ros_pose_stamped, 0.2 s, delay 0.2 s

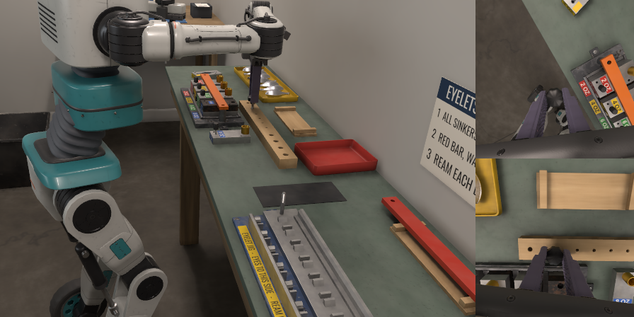R 513 -63 67, 0 0 -100, -44 -90 0, 29. L 360 260 139, 0 0 -100, 76 -65 0, 29. Base. Camera -329 -1246 566, 50 74 -44, 84 -53 6
right_pose: {position: {x: 0.5130, y: -0.0628, z: 0.0674}, orientation: {x: -0.974, y: 0.228, z: -0.001, w: 0.001}}
right_gripper: {position: 0.0292}
left_pose: {position: {x: 0.3603, y: 0.2601, z: 0.1386}, orientation: {x: -0.909, y: -0.417, z: 0.001, w: 0.000}}
left_gripper: {position: 0.0292}
base: {forward: 0.0000, left: 0.0000, turn_left: 0.000}

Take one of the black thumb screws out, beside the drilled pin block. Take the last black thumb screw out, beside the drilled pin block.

right_pose: {position: {x: 0.5130, y: -0.0628, z: 0.0579}, orientation: {x: -0.974, y: 0.228, z: -0.001, w: 0.001}}
right_gripper: {position: 0.0000}
left_gripper: {position: 0.0003}
